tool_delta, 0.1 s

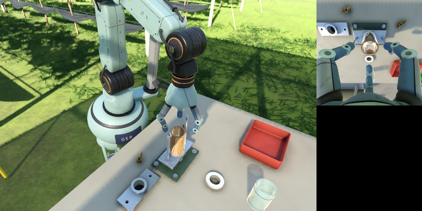R 65 402 436, 0 100 0, 92 0 39, 78, tips 0 -47 146, 40 24 147, -41 23 147. Camera 581, 0 60 80, 100 0 0

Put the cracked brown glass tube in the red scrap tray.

R501499503500501500501t500499500i500501500m500500500
